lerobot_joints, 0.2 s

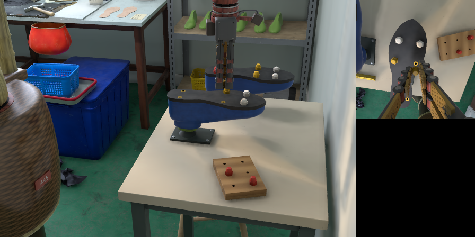R joints -34 23 26 81 0 50 -168, 560 353 200, 0 0 -100, 37 -93 0, 16. Torso joints 261. Camera 907 -718 697, -36 80 -48, 92 40 -3
{"j1.pos": -33.7, "j2.pos": 23.3, "j3.pos": 25.6, "j4.pos": 80.8, "j5.pos": 0.1, "j6.pos": 49.8, "j7.pos": -168.0, "grip.pos": 12, "t1.pos": 261.3}

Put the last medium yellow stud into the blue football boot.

{"j1.pos": -33.7, "j2.pos": 24.1, "j3.pos": 26.1, "j4.pos": 80.7, "j5.pos": 0.1, "j6.pos": 48.7, "j7.pos": -167.9, "grip.pos": 0, "t1.pos": 261.2}
